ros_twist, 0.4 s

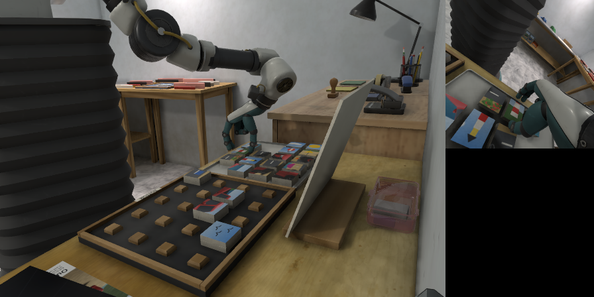R 423 -231 35, -1 2 -100, -41 91 3, 51, tips 15 14 124, 24 79 125, 6 80 125, -10 41 65, -22 39 59. Base. Camera -65 -925 292, 50 81 -29, 84 -54 -5

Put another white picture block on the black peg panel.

twist: {linear: {x: -0.002, y: 0.005, z: -0.019}, angular: {x: 0.00, y: 0.00, z: 0.00}}
gripper: {position: 0.051}
thumb: {thumb_x: 0.000, thumb_y: 0.000, thumb_z: 0.000}
index: {index_x: 0.000, index_y: 0.000, index_z: 0.000}
middle: {middle_x: 0.000, middle_y: 0.000, middle_z: 0.000}
ring: {ring_x: 0.000, ring_y: 0.000, ring_z: 0.000}
little: {little_x: 0.000, little_y: 0.000, little_z: 0.000}
cmd_vel: {linear: {x: 0.000, y: 0.000}, angular: {z: 0.000}}
